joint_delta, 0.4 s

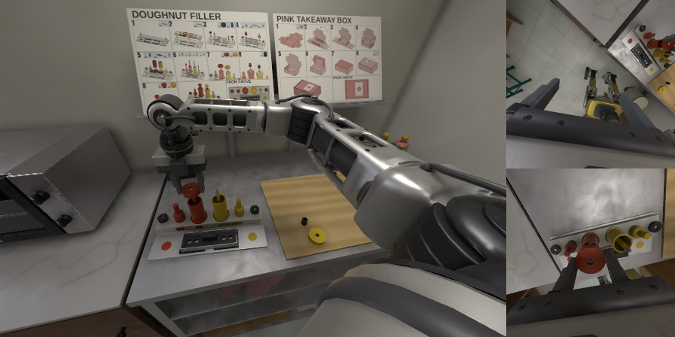R joints 91 31 -86 88 -90 94 -92, 487 -127 171, 0 0 -100, -52 -86 0, 49. L joints 160 39 -119 94 -38 107 -131, 330 200 468, 0 0 -100, 0 -100 0, 110. Torso joints 441. Base. Head -38 36. Camera 109 -53 489, 64 -49 -59, -61 -79 0

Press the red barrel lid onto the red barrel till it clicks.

R483501492503486482501490 B500500500 E500500
